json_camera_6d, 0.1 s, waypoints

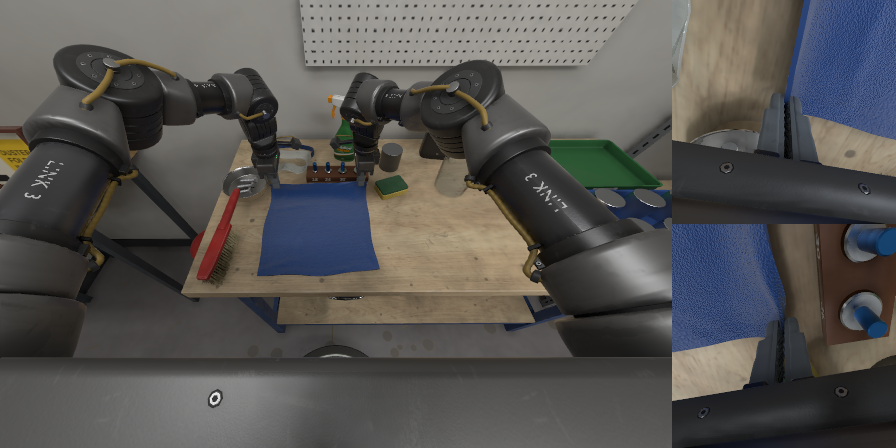R 81 -141 732, 0 58 82, -5 -82 58, 4. L -193 -130 723, 0 58 82, 5 82 -58, 3. Base. Head 0 54. Camera 1460, 0 -58 -82
{"right": {"position": [0.081, -0.141, 0.732], "rotation": [-0.999, 0.042, -0.026, -0.049, -0.816, 0.575], "gripper": 0.004}, "left": {"position": [-0.193, -0.130, 0.723], "rotation": [0.999, -0.044, 0.029, 0.053, 0.816, -0.575], "gripper": 0.003}, "base": [0.000, 0.000, 0.000], "head": [-0.001, 0.951]}

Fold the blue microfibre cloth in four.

{"right": {"position": [0.081, -0.129, 0.657], "rotation": [-0.999, 0.039, -0.024, -0.046, -0.814, 0.579], "gripper": 0.000}, "left": {"position": [-0.193, -0.117, 0.648], "rotation": [0.998, -0.048, 0.031, 0.057, 0.815, -0.576], "gripper": 0.000}, "base": [0.000, 0.000, 0.000], "head": [0.002, 0.951]}
